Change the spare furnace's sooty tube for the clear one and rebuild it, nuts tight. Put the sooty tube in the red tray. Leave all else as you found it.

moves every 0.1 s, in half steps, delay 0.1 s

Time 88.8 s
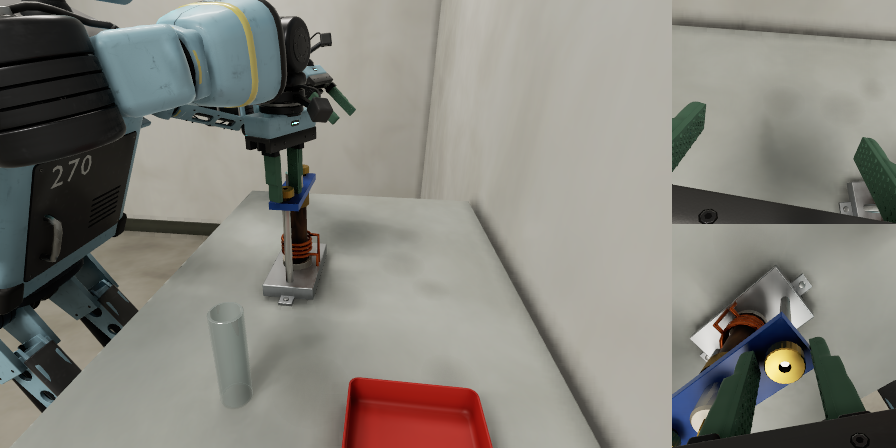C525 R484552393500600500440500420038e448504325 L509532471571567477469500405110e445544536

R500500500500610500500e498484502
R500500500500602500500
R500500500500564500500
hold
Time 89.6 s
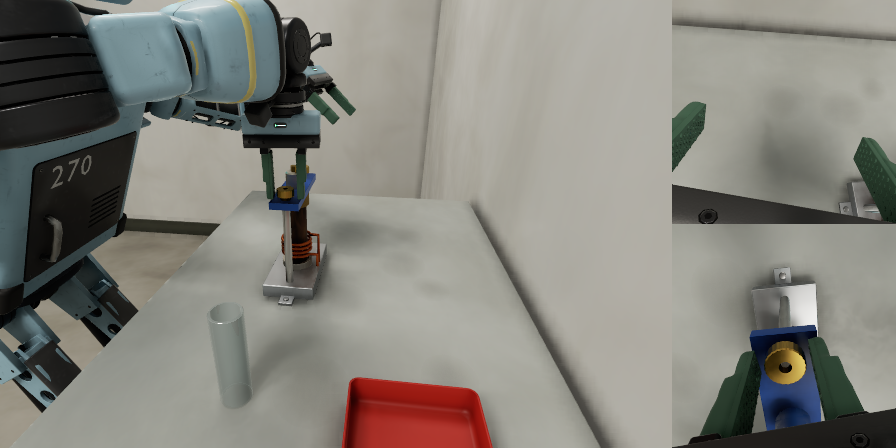C525 R484552393500600500400500498030e448502325 L509532471570567477469500405110e445544536

hold
R502500500500492500500
R502498500500454500500
R502498500500412500500
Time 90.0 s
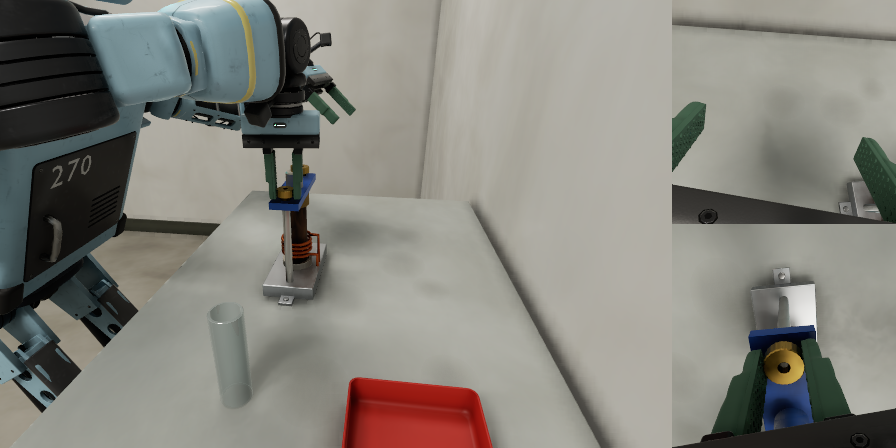C525 R484552393500600500400500496027e448502325 L509532471571567477469500405110e445544536

R502498500500392500500
R502498500500388498500
R502498500500390498500
R502498500500390498500e500504498
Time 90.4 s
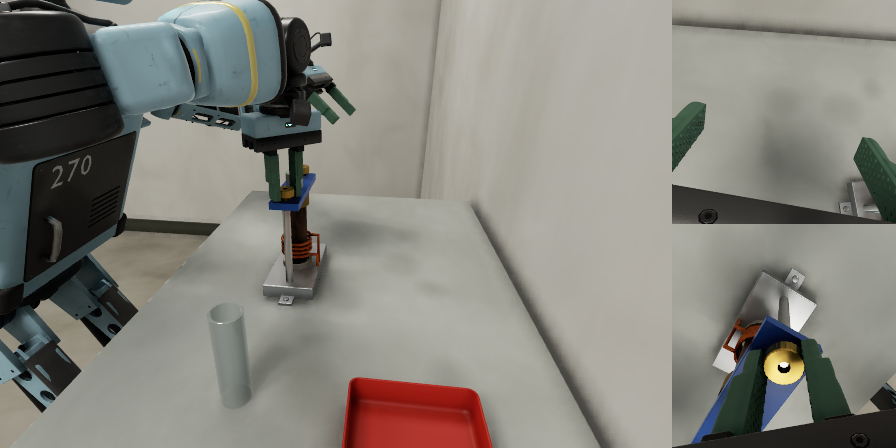C525 R484552393500600500428500430027e448504325 L509532471571567477469500405110e445544536

R502496500500388498500
R502496500500388498500
R502496500500390498500
R502496500500390498500
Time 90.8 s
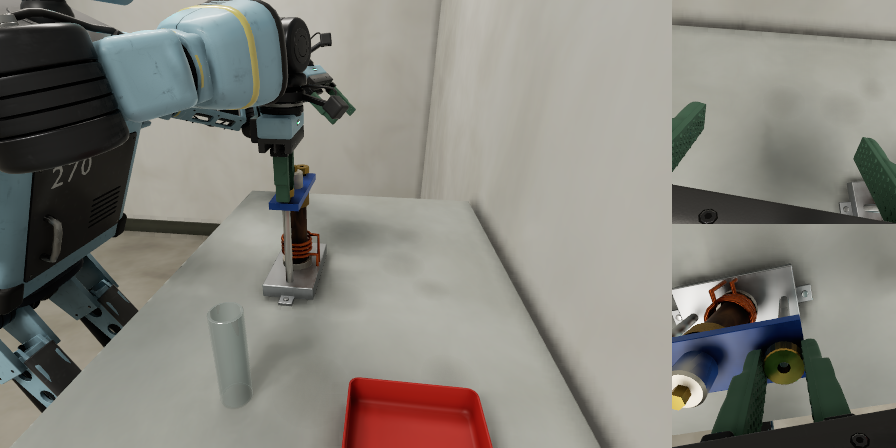C525 R484552393499600500504500400027e449506325 L509532471571567477469500405110e445544536

R502496500502390498500
R502496500502390498500e500498500
R502496500500388498500
R502494500500390498500
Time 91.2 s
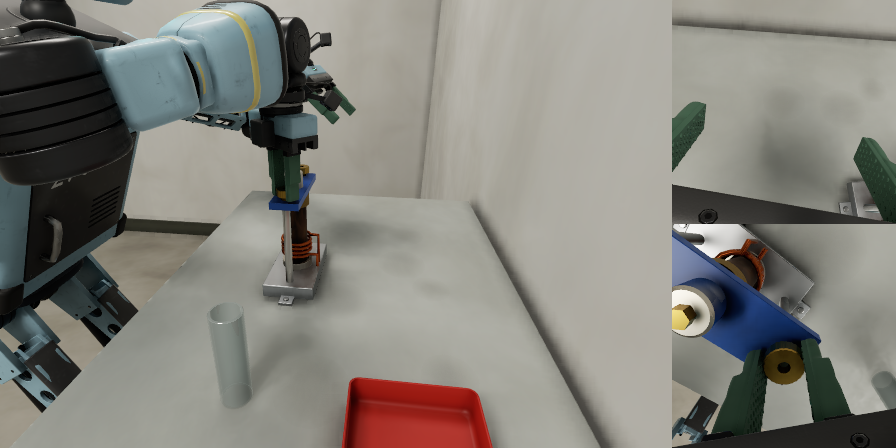C525 R484552393500600500576500435027e449507325 L509531471571567477469500405110e445544536

R502494500500390498500
R502494500500388498500
R502494500500390498500
R502494500500390498500
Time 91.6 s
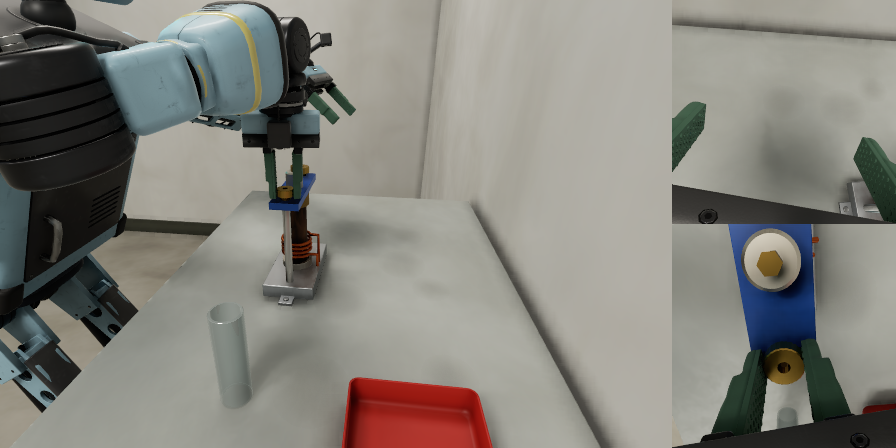C525 R484552393500600500599500513027e449509325 L509532471570567477469500405110e445544536

R502494500502390498500
R502492500502390498500e500498500
R502492500500390498500e498496496
R502492500500390498500e500498500
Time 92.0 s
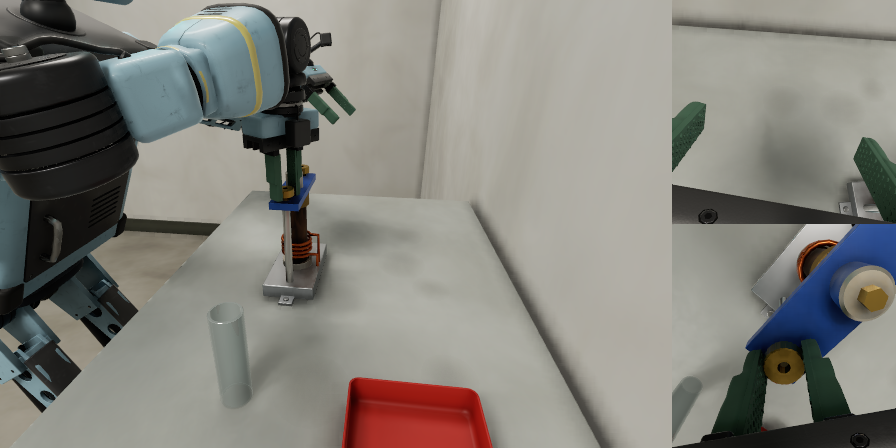C525 R484552393500600500557500582027e449510325 L509532471571567477469500405110e445544536

R502492500502390498500
R502492500502388498500
R502492500500390498500
R502492500500398498500
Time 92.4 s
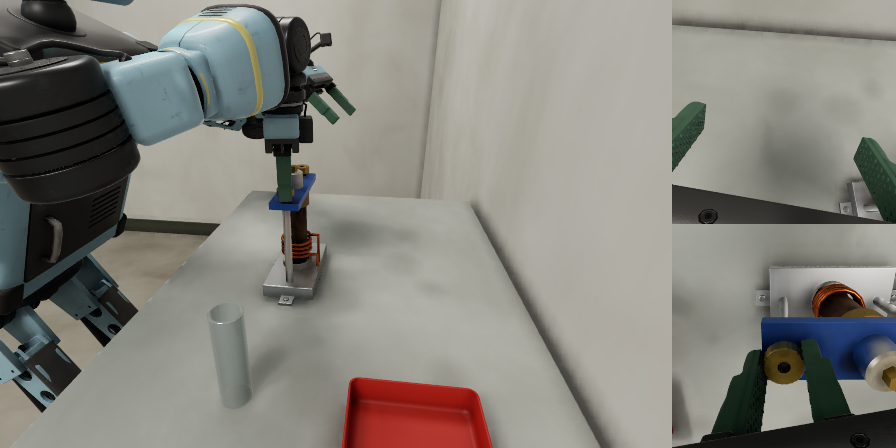C525 R484552393500600500478500597027e449511326 L509532471571567477469500405110e445544536

R502492500500436498500
R502492500500478498500
hold
hold
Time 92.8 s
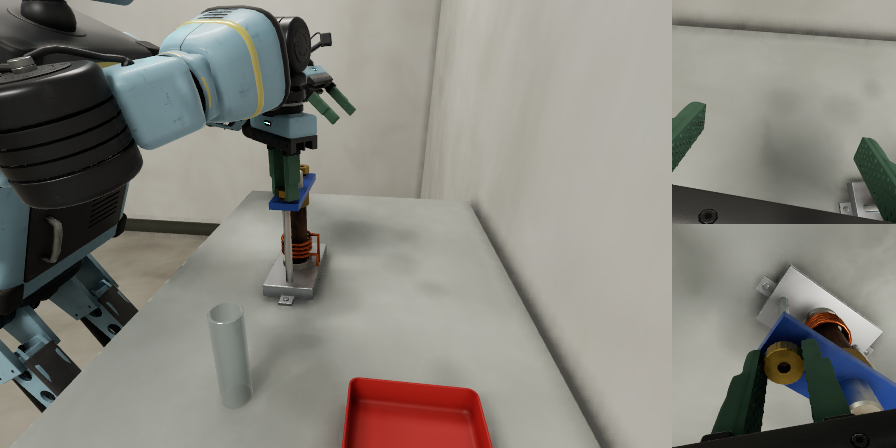C525 R484552393499600500434500575027e450512326 L509532471571567477469500405110e445544536

R502492500500500498511
hold
hold
hold
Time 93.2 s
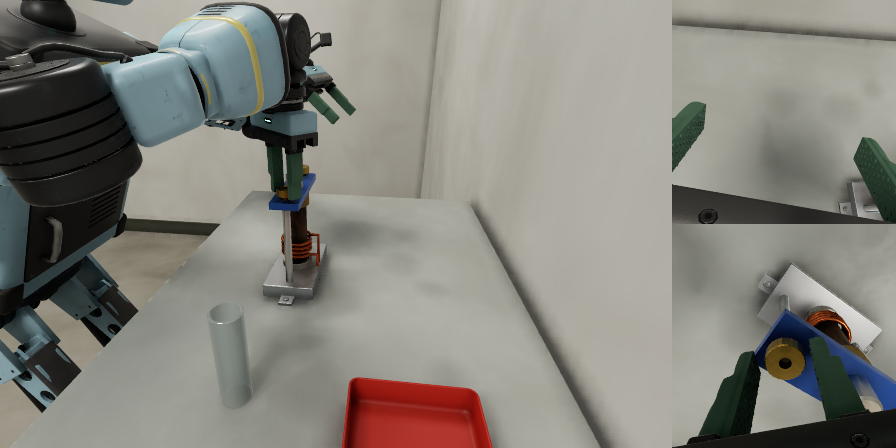C525 R484551393500600500434500575038e450512326 L509532471571567477469500405110e445544536

R500500500500526500500
R500500500500570500500
R498502500502600500500e498492496
R498502500502608502500
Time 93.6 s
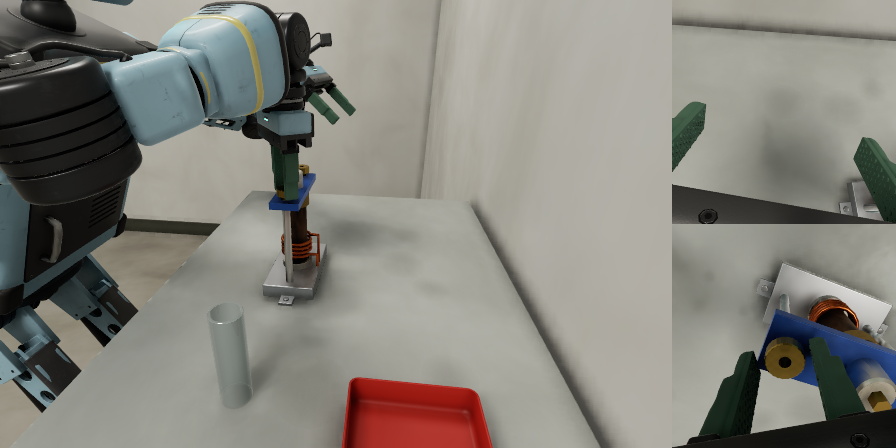C525 R484551393500600500463500593038e450511326 L509532471570567477469500405110e445544536

R500500500500610502500
R500500500500610500500
R500500500500610500500
R500500500500610500500
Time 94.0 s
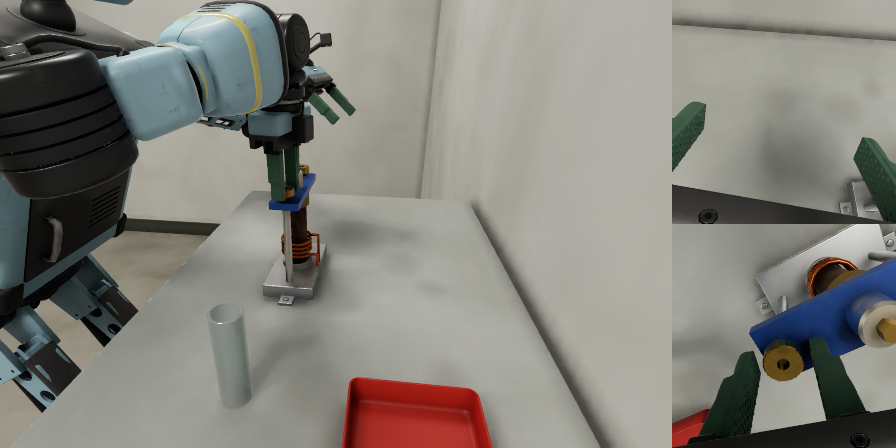C525 R484551393500600500543500590038e449510325 L509532471570567477469500405110e445544536

R500500500500610500500
R500500500500610500500e498490498
R500500500502610502500
R500500500502612500500
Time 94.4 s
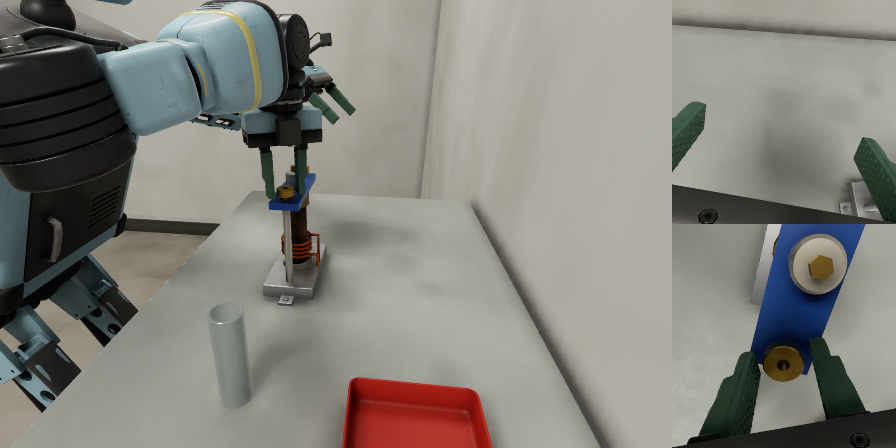C525 R484551393500600500596500529038e449509325 L509531471571567477469500405110e445544536

R500502500500610500500
R500500500500610500500
R500500500500610502500
R500500498500610502500e498488498
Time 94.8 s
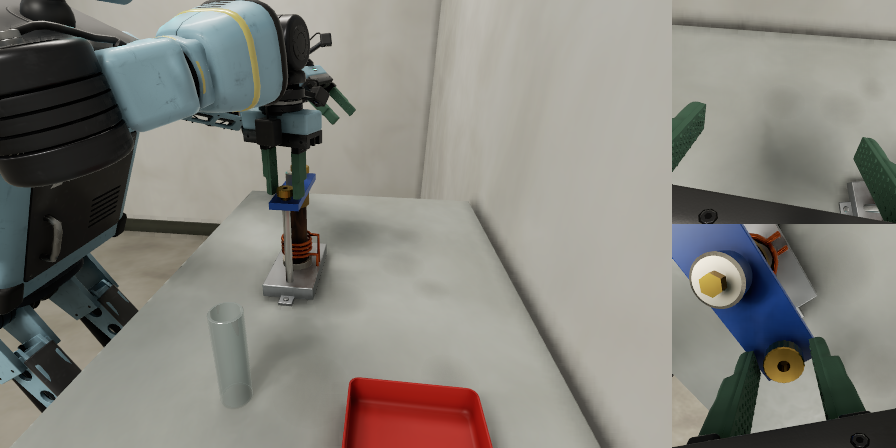C525 R484551393500600500586500449038e449508325 L509532471570567477469500405110e445544536

R500500500500612500500
R500500500500610500500
R500502500500608500500
R500502500500610500500
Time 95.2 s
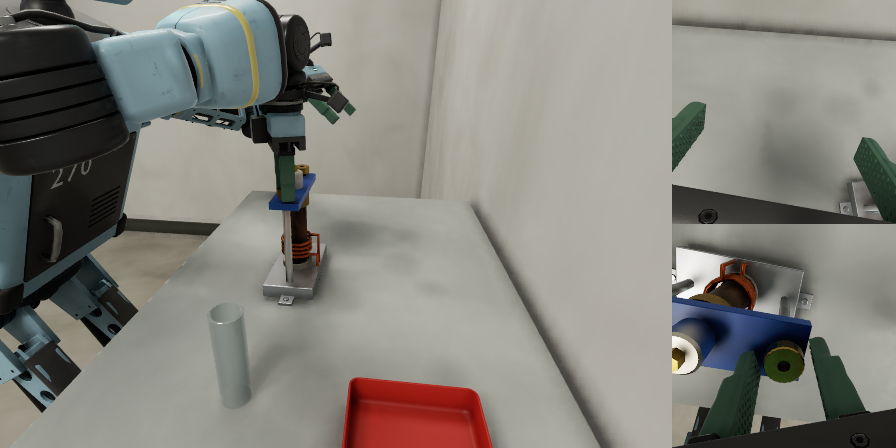C525 R484551393500600500520500402038e448506325 L509532471571567477469500405110e445544536

R500500500500612500500
R500500500500612500500
R500500500500610502500e498488500
R500500500500610502500
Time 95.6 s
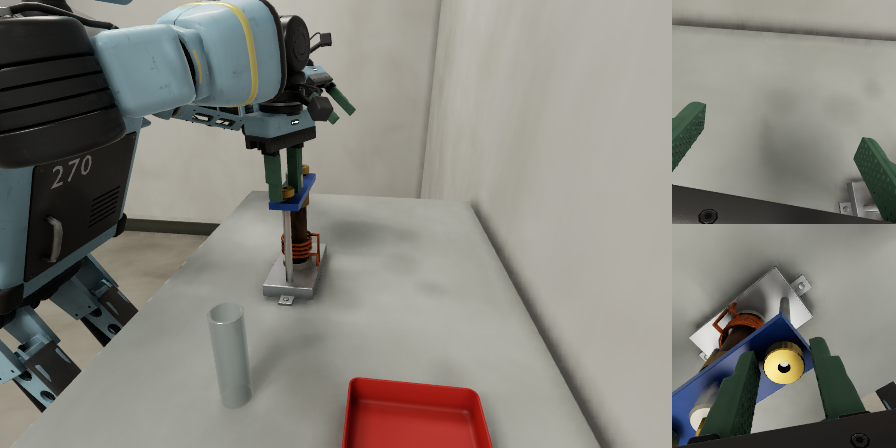C525 R484551393500600500441500420038e448505325 L509532471571567477469500405110e445544536

R500500500500610500500
R500500500500610500500
R500500500500586500500
R500500500500542500500
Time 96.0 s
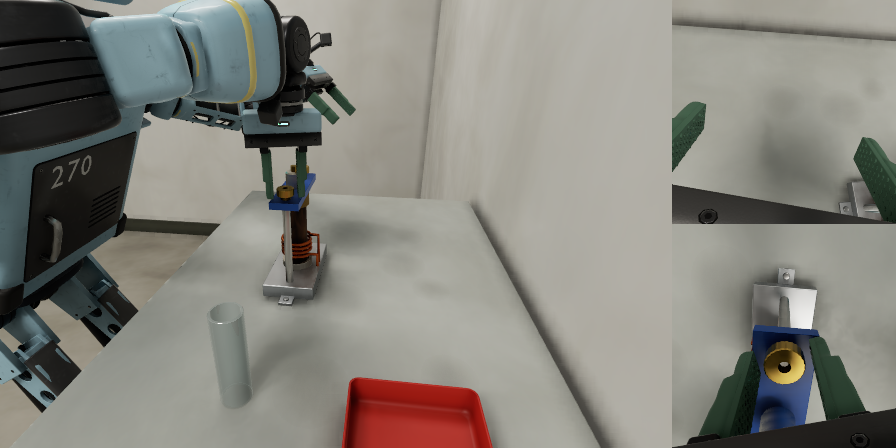C525 R484552393500600500401500488038e448502325 L509532471570567477469500405110e445544536

hold
hold
R500500500500498500462
hold
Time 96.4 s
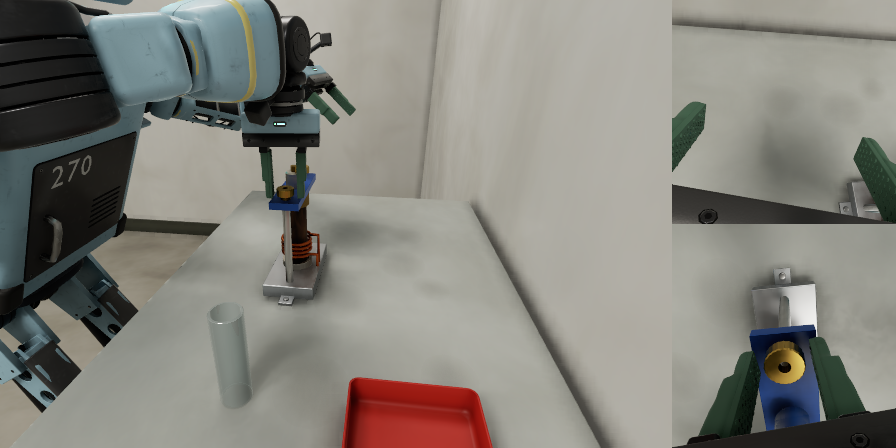C525 R484552393500600500400500498038e448502325 L509532471570567477469500405110e445544536

hold
hold
R502500500500476500500
R502500500500432500500
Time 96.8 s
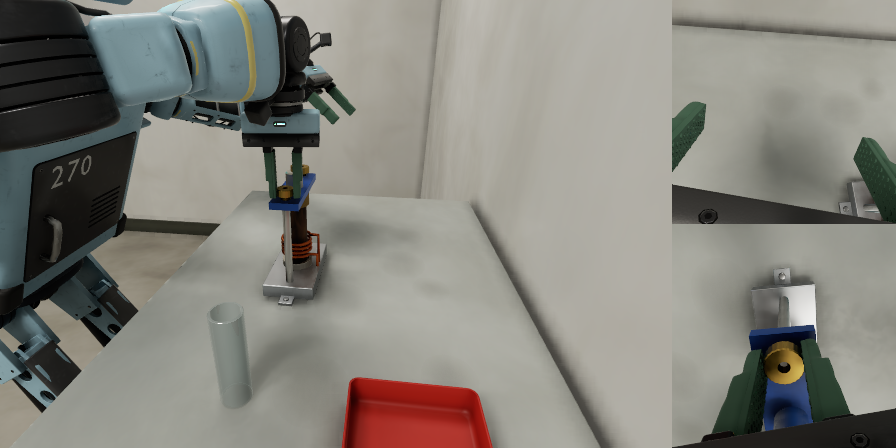C525 R484552393500600500400500490026e448502325 L509532471571567477469500405110e445544536

R502500500500400500500
R500498500500390500500e500504498
R500498500500390500500
R500498500500390500500
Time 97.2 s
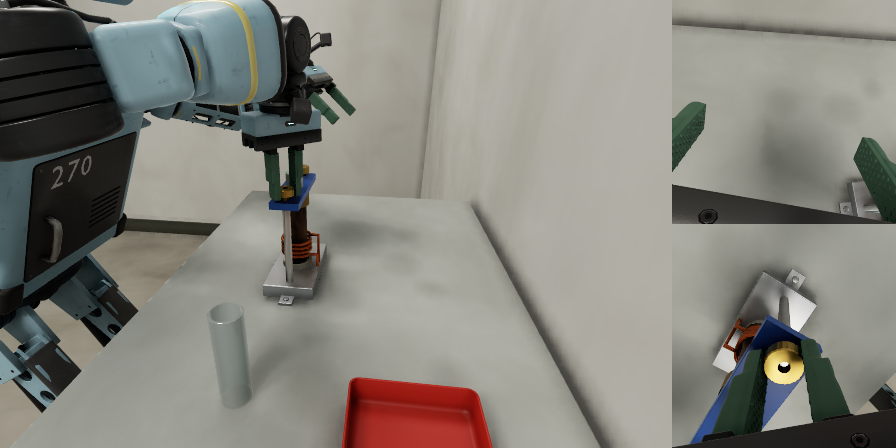C525 R484552393500600500437499423026e448504325 L509532471570567477469500405110e445544536

R500498500500390500500
R500498500500390498500
R500498500500390498500
R500498500500388500500e500502500
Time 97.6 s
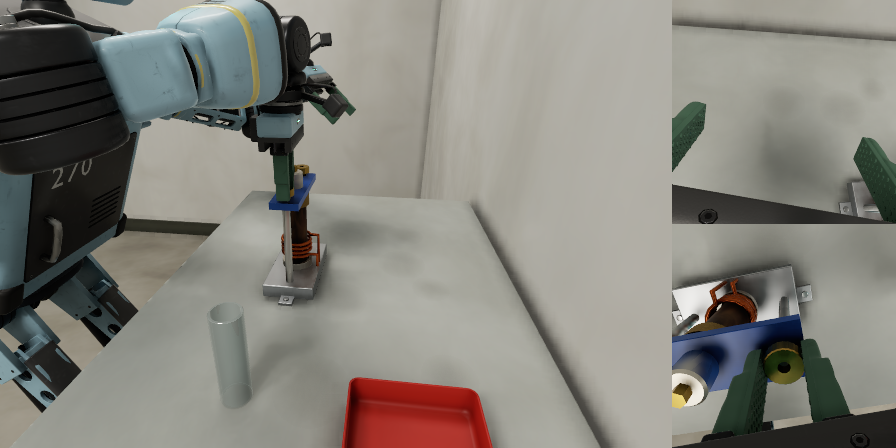C525 R484551393500600500504500400026e449506325 L509532471571567477469500405110e445544536

R500496500500388500500
R500496500500390500500
R500496500500390500500
R500496500500390498500
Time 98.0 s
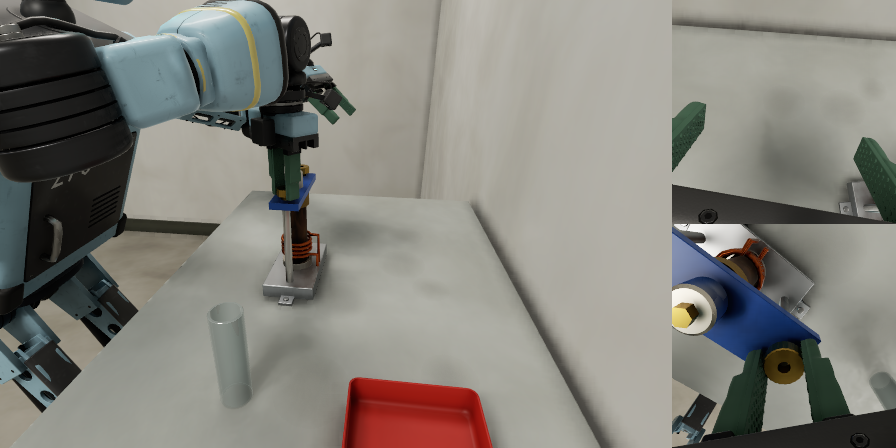C525 R484551393500600500577500436026e449507325 L509532471570567477469500405110e445544536

R502496500500390498500
R502496498500390500500
R502494498500390500500e500500500
R502494500500390498500
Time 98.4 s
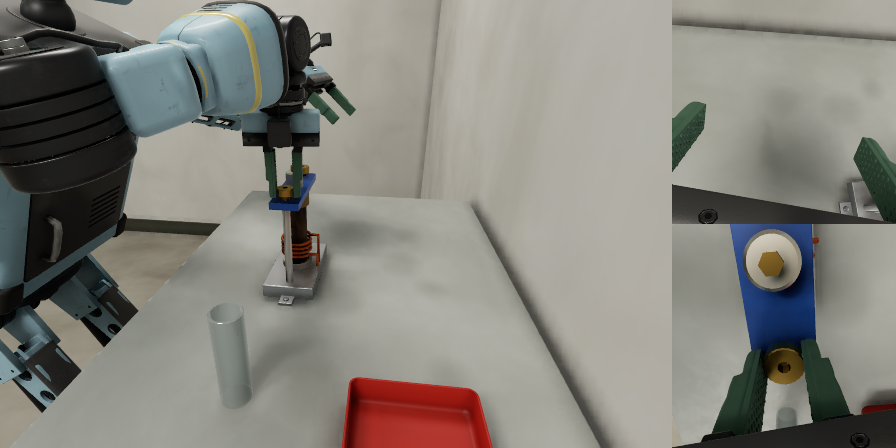C525 R484551393500600500599500513026e449509325 L509532471571567477469500405110e445544536

R502494500502390498500
R502494500500388498500
R502494500500388498500
R502494500500390498500e498496496
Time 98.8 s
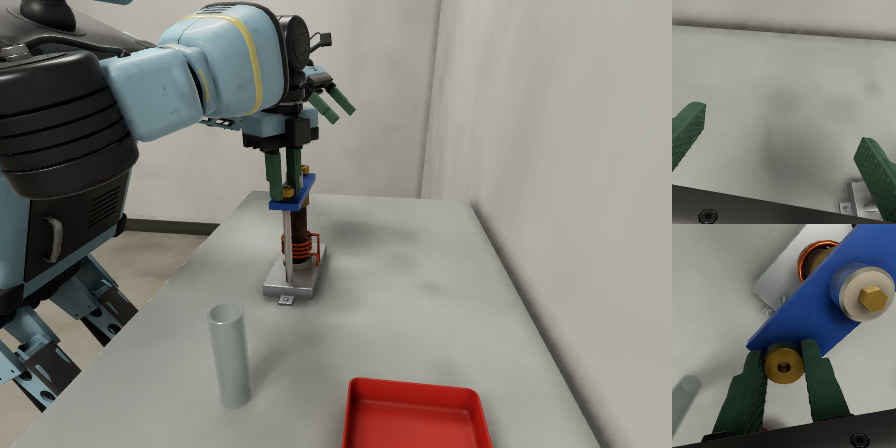C525 R484551393500600500556500583026e449510326 L509532471571567477469500405110e445544536

R502494500500390498500
R502492500500390500500
R502492500500390500500
R502492500502390498500
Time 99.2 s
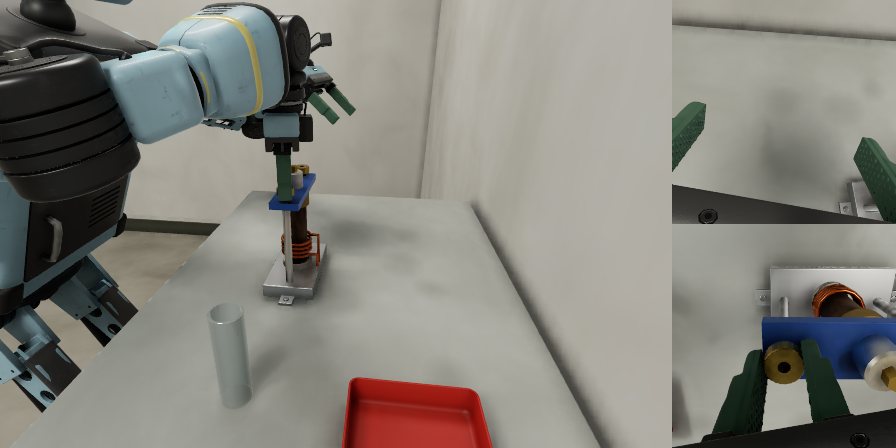C525 R484551393499600500477500597026e449511326 L509532471570567477469500405110e445544536

R502492500502414498500
R502492500500458498500
hold
hold
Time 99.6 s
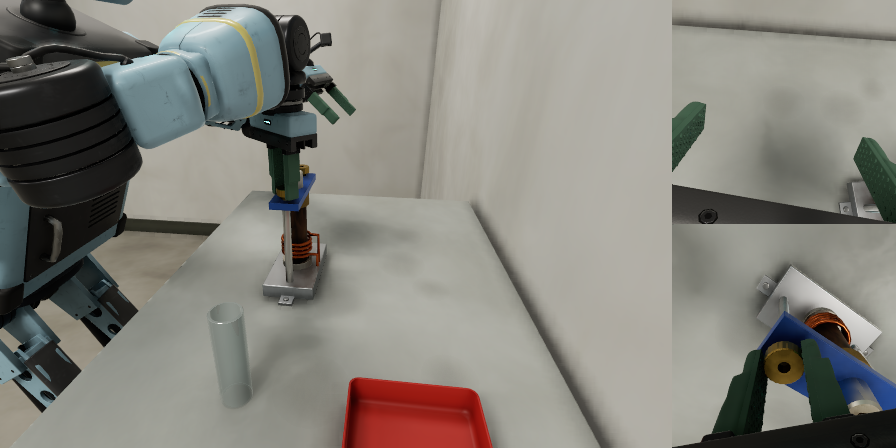C525 R484551393500600500433500575026e449512326 L509532471570567477469500405110e445544536

R502492500500502500512
hold
hold
R500502500500500500500
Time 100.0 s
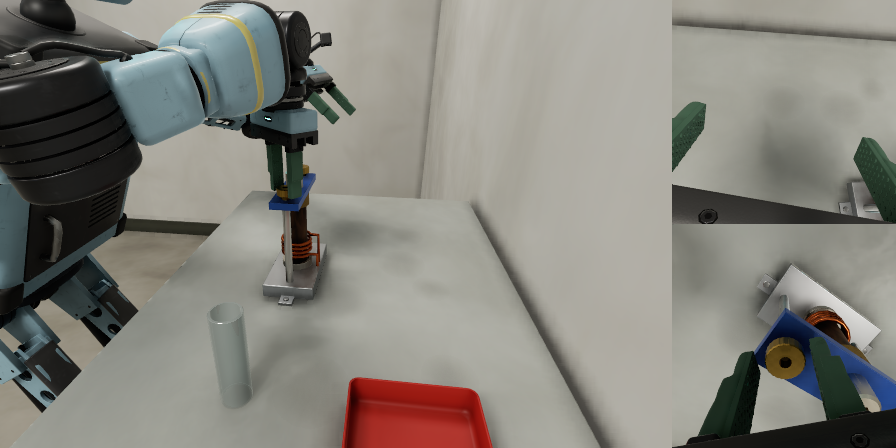C525 R484550393500600500434500575038e449511326 L509532471571567477469500405110e445544536

R500502500500508500500
R500502500500546500500
R500500500500588500500
R500500500500606500500
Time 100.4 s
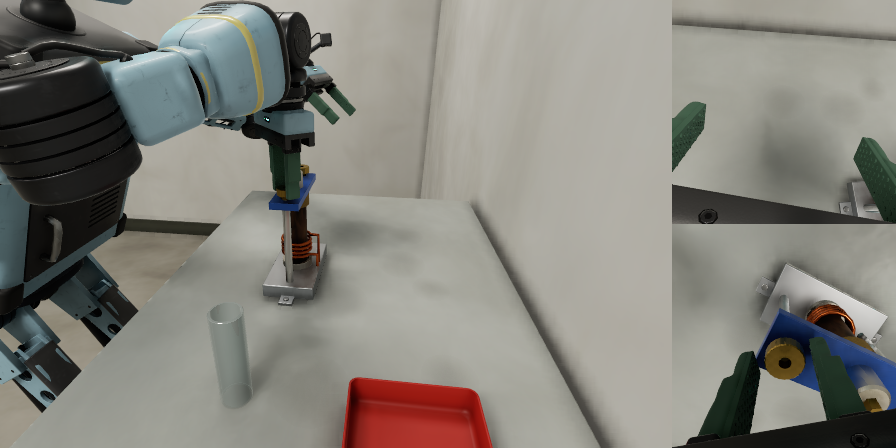C525 R484550393500600500463500593038e449511326 L509532471570567477469500405110e445544536

R500500500500610500500e498490496
R500502500500610500500
R500500500500610500500
R498500500502610500500
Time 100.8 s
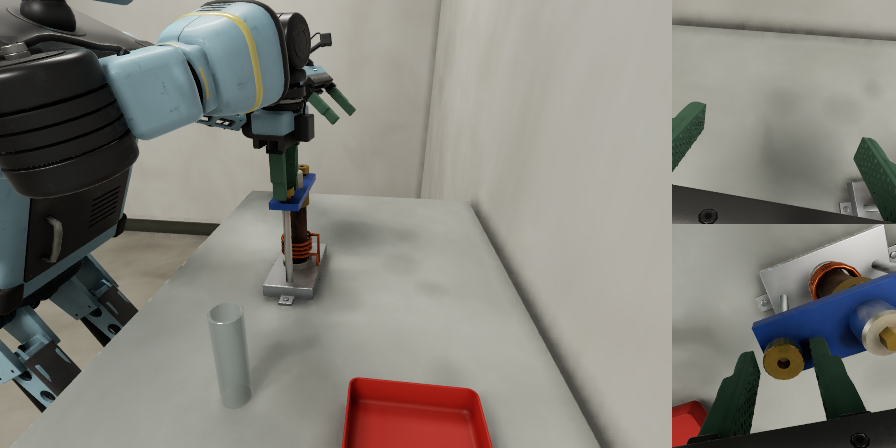C525 R484551393500600500533500594038e449510326 L509532471570567477469500405110e445544536

R500500500502612500500
R500500500500612502500
R500500500500610502500
R500500500500610500500e498488498
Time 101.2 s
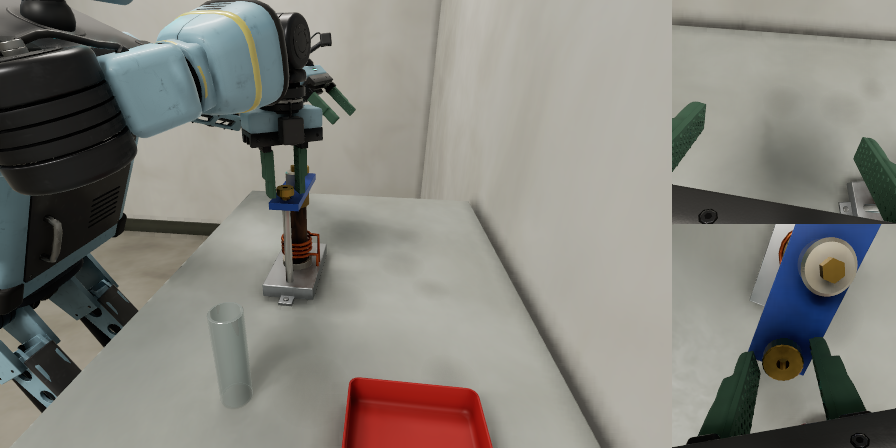C525 R484551393500600500592500538038e449509325 L509532471571567477469500405110e445544536

R500500500500610500500
R500500500500610500500
R500502500500610500500
R500500500500610500500
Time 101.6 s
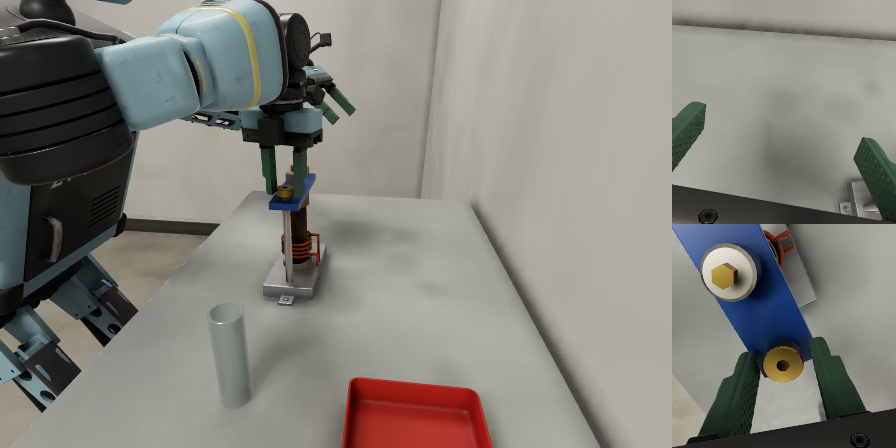C525 R484551393500600500591500458038e449508325 L509532471570567477469500405110e445544536

R500500500500610500500
R500500500500612500500
R500502500500612500500e498488498
R500502500502610500500
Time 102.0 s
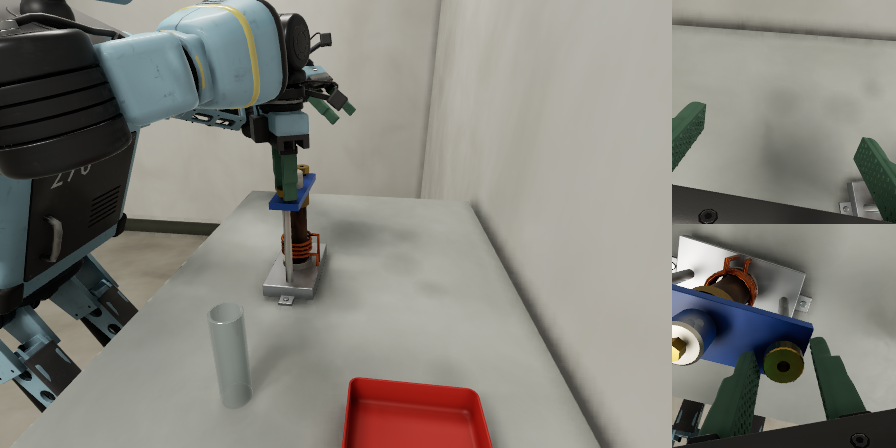C525 R484551393500600499530499405038e449506325 L509532471571567477469500405110e445544536

R500500500500610500500
R500498500500610502500
R500500500500610502500
R500502500500612500500
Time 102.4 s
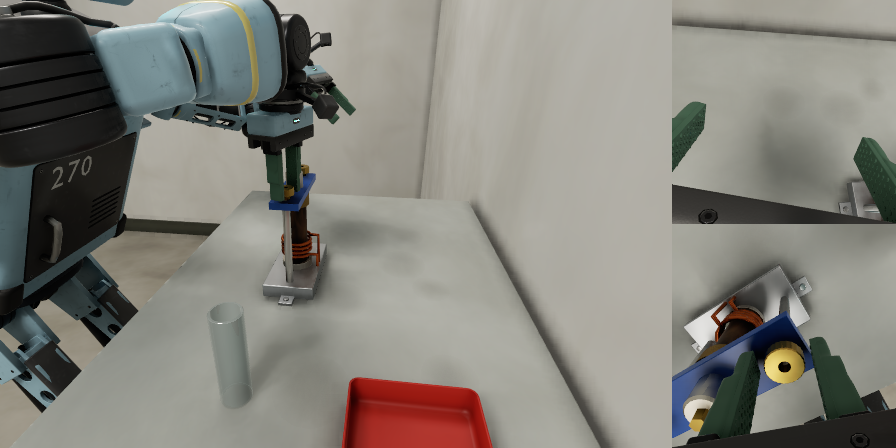C525 R484551393500600500450500414038e448504325 L509531471571567477469500405110e445544536

R500500500500610500500
R500500500500610500500
R500500500500604500500e496484498
R500502500500564500500
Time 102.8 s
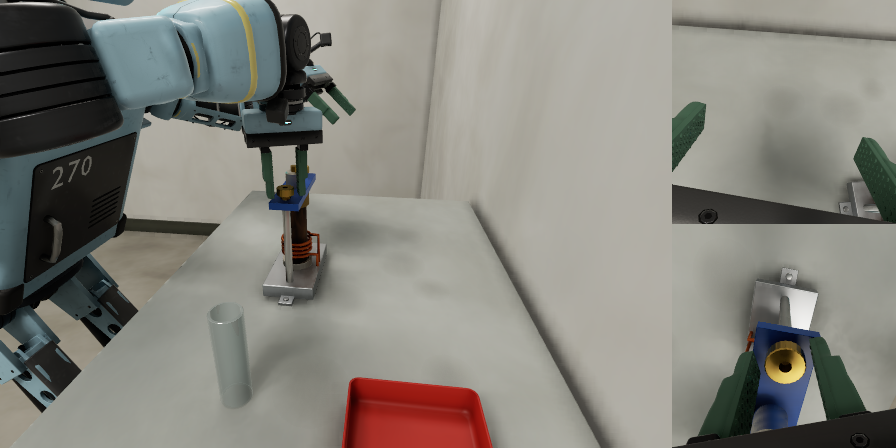C525 R484551393500600500401500487038e448502325 L509532471570567477469500405110e445544536

R500500500500522500500
hold
R500500500500500500462
hold
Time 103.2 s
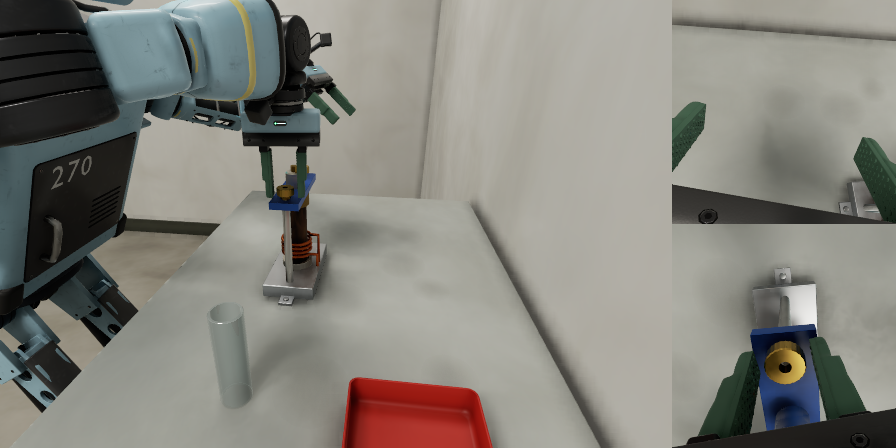C525 R484551393500600500400500497038e448501325 L509532471570567477469500405110e445544536

hold
hold
R502500500500492500500
R502498500500454500500
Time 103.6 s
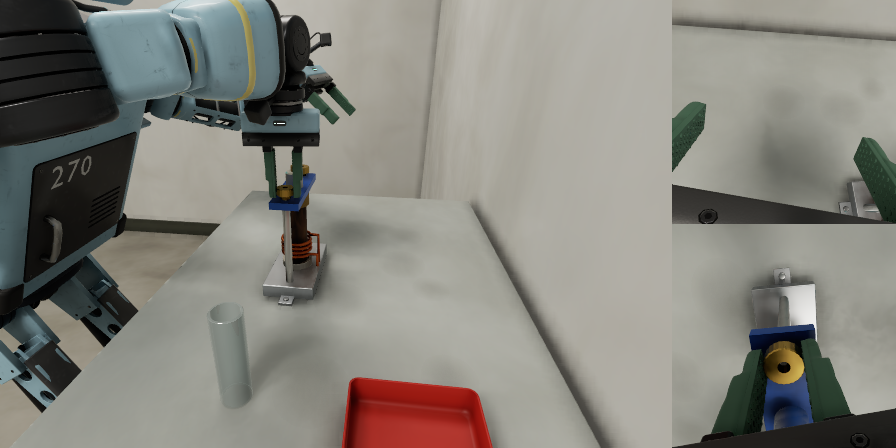C525 R484551393500600500400500495027e448501325 L509532471571567477469500405110e445544536

R502498500500412500500
R502498500500394500500
R502498500500388500500
R502498500500388500500
